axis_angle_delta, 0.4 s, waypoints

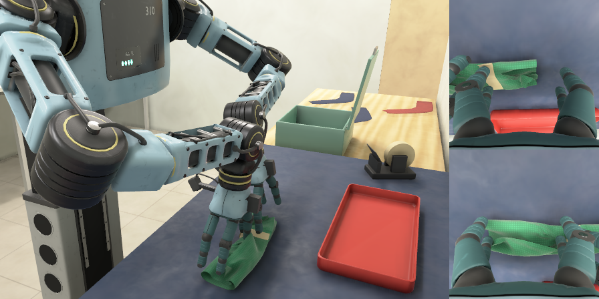R 350 -76 31, -9 -5 -99, 0 100 -5, 112, tips 19 -64 131, 19 64 131, -19 64 131, -19 -65 131. L 367 73 35, 20 3 -98, 0 100 3, 109, tips 19 64 131, 19 -62 132, -19 -63 131, -19 64 131. Base. Camera 623 -688 485, -39 85 -35, 91 42 1

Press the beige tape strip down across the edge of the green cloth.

right position: 0.0 -0.1 -0.3; rotation: -0.97 0.25 -0.06 1.0; thumb: 0.0 0.1 0.0; index: 0.0 0.0 0.0; middle: 0.0 -0.6 0.2; ring: 0.0 0.0 0.0
left position: 0.1 0.0 0.7; rotation: 0.00 -1.00 0.00 2.4; gripper: 11.2; thumb: 0.0 0.0 0.0; index: 0.0 -0.2 -0.1; middle: 0.0 -0.1 0.0; ring: 0.0 0.0 0.0
base: 0.0 0.0 0.0
